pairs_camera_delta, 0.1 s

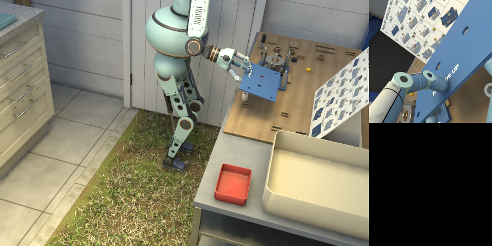R 275 -215 1617, 93 37 -5, -26 74 62, 74, tips 0 16 126, 49 33 147, -50 32 147. Base. Camera 1755, 8 -80 -59

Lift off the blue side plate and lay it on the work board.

position x=-6 y=+34 z=+17 rotation rx=+0.8 ry=-1.8 rz=+3.4 grip=-1 thumb thumb_x=+0 thumb_y=+11 thumb_z=-14 index index_x=+0 index_y=-14 index_z=+0 middle middle_x=-1 middle_y=-13 middle_z=+0 | base forward=+0 left=+0 turn_left=+0.0
